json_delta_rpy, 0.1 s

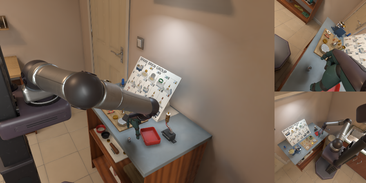R 406 -177 67, 1 -4 -100, 9 100 -4, 56, tips 15 -1 124, 15 97 126, 6 44 74, -10 40 66, -21 39 60. Base. Camera -29 -757 713, 53 69 -49, 81 -58 6

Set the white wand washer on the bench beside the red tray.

{"arm": {"position": {"x": 17.5, "y": -4.7, "z": 16.6}, "rotation": {"roll": 0.1, "pitch": -0.2, "yaw": -6.4}, "grip": 0.44, "thumb": {"thumb_x": 0.0, "thumb_y": 3.7, "thumb_z": -5.0}, "index": {"index_x": 0.0, "index_y": -5.4, "index_z": -5.8}}}
